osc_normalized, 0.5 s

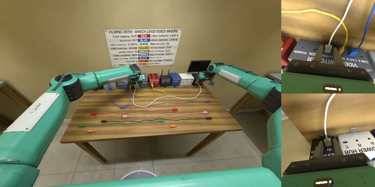R 784 -574 52, 42 0 -91, 0 100 0, 31. L 784 -7 52, 42 0 -91, 0 100 0, 31. Base. Head -4 43. Camera 140 -8 559, 73 -5 -69, -7 -100 0

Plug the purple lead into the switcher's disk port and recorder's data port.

[-0.072, 0.000, 0.106, 0.001, 0.003, -0.027, 0.55, -0.073, 0.011, 0.107, -0.013, 0.002, 0.027, 0.55, -0.002, 0.000, 0.000, 0.000, 0.000]
